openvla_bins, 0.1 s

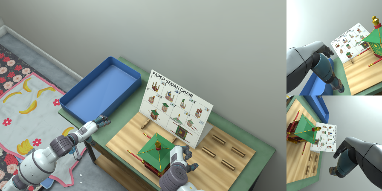R 211 277 1483, 69 18 70, -34 -77 53, 23, tips 21 27 153, 23 88 154, 8 55 93. L -229 196 1810, 39 18 90, -54 84 6, 119, tips 22 14 152, 30 -130 154, 6 -130 155. Base. Camera 1761, -8 -60 -80

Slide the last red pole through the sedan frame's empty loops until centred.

done
